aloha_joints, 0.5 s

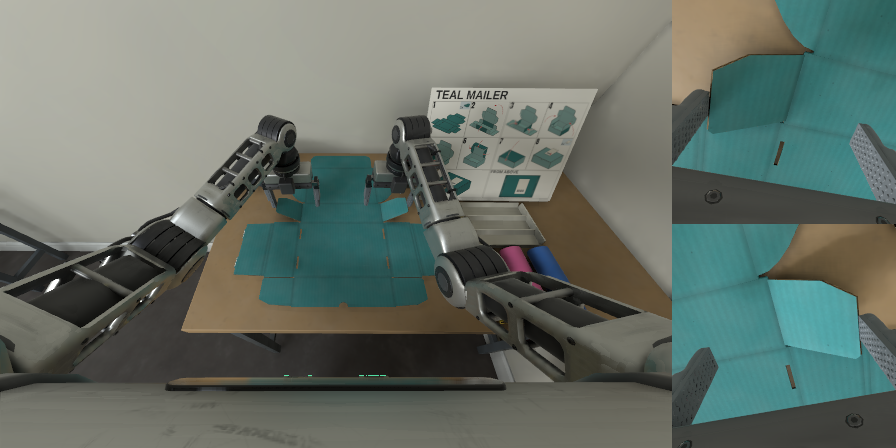R joints 37 -2 -12 71 8 -107 13, 520 -145 62, 0 3 -100, -1 -100 -3, 110. L joints 45 9 -38 68 34 -101 32, 519 112 59, -1 -3 -100, 1 -100 3, 110. Torso joints 472. Base. Head 0 55. Camera 111 0 534, 57 0 -82, 0 -100 0
[0.787, 0.154, -0.662, 1.185, 0.590, -1.758, 0.558, 1.00, 0.651, -0.032, -0.205, 1.239, 0.131, -1.875, 0.228, 1.00, 0.472, 0.000, 0.000, 0.000, -0.001, 0.961]

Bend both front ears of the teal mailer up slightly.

[0.710, 0.204, -0.522, 1.306, 0.732, -1.701, 0.500, 0.55, 0.607, -0.028, -0.066, 1.346, 0.290, -1.881, 0.161, 0.54, 0.472, 0.000, 0.000, 0.000, -0.001, 0.961]
